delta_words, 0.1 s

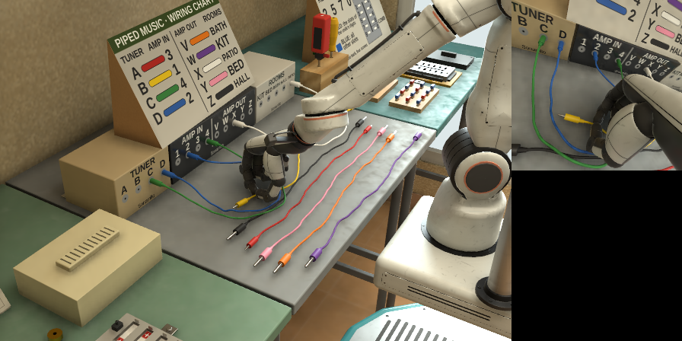R 8 803 1200, -15 98 -11, -56 0 83, 0, tips 25 55 154, 27 75 156, 9 62 93, -14 59 83, -31 58 75. Base. Camera 800, 0 52 85, 100 0 0

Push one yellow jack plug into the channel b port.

R right 0 tipaway 0 open 7t500490501i498511501m500499508r500498510l501498509 B500500500
